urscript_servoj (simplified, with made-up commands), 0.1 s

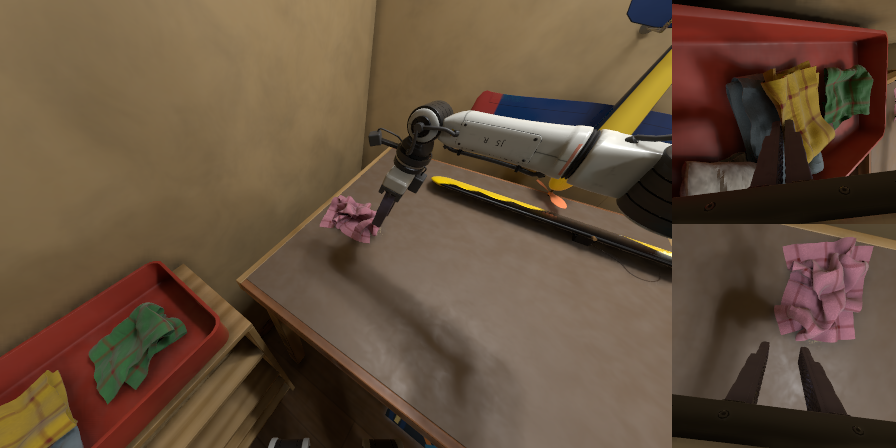R joints 93 27 -96 73 -84 75 -12, 586 -120 902, 11 17 -98, 85 -53 0, 40. L joints 87 145 -113 98 135 -67 -12, 113 550 846, 55 -38 -74, 61 -42 67, 4. Torso joints 335. Base. Head 0 45. Camera 151 0 1307, 71 0 -71, 0 -100 0
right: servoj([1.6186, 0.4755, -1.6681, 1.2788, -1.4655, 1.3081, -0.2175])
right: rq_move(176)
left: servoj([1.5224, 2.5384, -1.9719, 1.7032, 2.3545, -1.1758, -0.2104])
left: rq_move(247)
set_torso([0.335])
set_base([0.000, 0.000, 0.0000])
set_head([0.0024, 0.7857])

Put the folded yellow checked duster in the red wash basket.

left: servoj([1.5120, 2.5358, -1.9698, 1.7124, 2.3450, -1.1637, -0.2005])
left: rq_move(253)
set_head([0.0048, 0.7855])
